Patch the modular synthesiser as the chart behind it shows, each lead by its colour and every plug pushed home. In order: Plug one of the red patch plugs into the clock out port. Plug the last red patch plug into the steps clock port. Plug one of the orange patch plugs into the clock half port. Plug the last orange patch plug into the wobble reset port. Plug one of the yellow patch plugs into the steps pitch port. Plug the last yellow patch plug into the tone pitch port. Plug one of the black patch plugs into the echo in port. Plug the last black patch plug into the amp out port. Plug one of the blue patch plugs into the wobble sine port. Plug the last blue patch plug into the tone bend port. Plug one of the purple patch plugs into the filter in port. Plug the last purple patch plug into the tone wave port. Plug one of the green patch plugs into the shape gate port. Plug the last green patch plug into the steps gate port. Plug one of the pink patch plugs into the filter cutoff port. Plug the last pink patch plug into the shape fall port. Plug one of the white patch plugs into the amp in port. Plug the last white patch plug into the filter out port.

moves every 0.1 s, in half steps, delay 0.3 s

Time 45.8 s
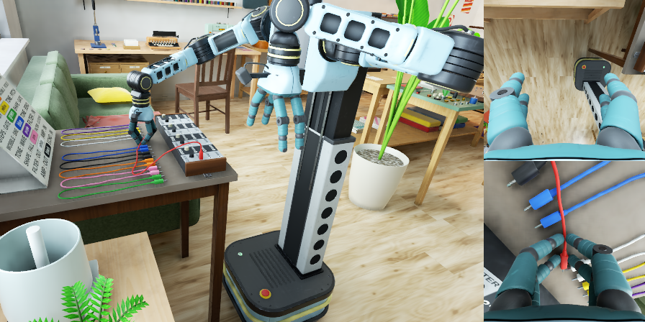C527 R415627529499600497400499502000t519493632i519509632m481511631r481487631e464550586 L521558400499600500456500590112t519566631i519434631m481434631r481566631e595517396

R503456503
hold
hold
hold
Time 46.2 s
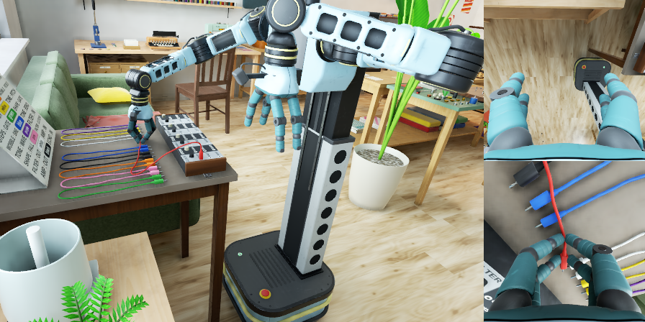C527 R415624529500600498400500502000t519493631i519508632m481510631r481488630e463549587 L520558400500600500456500590112t519566631i519434631m481434631r481566631e595517396

hold
hold
hold
R503498503
